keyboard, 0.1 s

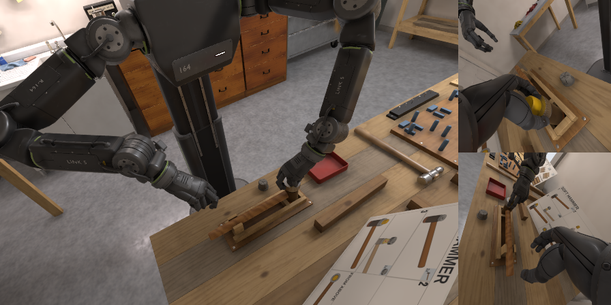R -144 488 330, 0 100 0, 98 0 -19, 44, tips 13 11 104, 20 67 105, 5 68 105, -8 34 56, -18 33 50. L 103 589 442, 0 100 -1, 95 0 32, 42, tips 14 -11 105, 20 -64 105, 5 -65 105, -8 -34 49, -18 -34 44. Base. Camera 688, -10 70 71, 99 15 0

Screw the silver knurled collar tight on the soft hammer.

R> x1 L> d1 e12 x15 thumb 0 -4 -2 index 0 1 -1
